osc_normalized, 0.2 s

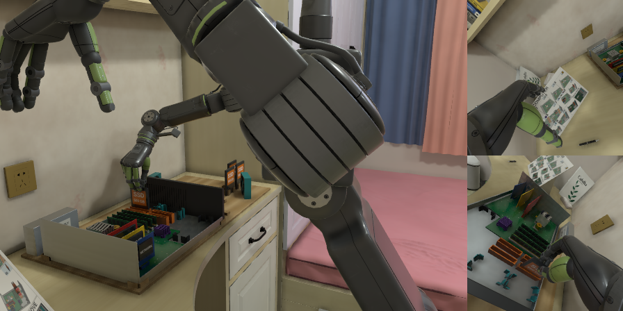R 579 -252 114, 1 3 -100, 17 99 3, 3, tips 16 38 125, 23 56 125, 6 55 126, -10 43 56, -22 42 51. L 284 429 473, 0 -2 -100, -100 0 0, 96, tips 15 12 123, 21 -106 124, 4 -106 125, -13 -107 122, -28 -104 102. Base. Camera -54 852 531, 27 -93 -25, -96 -28 -1

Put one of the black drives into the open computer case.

[0.000, 0.000, 0.000, 0.000, 0.000, 0.000, 0.87, -0.007, -0.055, 0.008, 0.004, 0.038, 0.006, -0.001, 0.038, 0.008, 0.000, 0.000, 0.000, 0.000, 0.000, 0.000, 0.000, 0.000, 0.000, 0.000, 0.000, 0.000, -1.00, 0.000, 0.000, 0.000, 0.000, 0.000, 0.000, 0.000, 0.000, 0.000, 0.000, 0.000, 0.000, 0.000, 0.000, 0.000, 0.000, 0.000, 0.000]
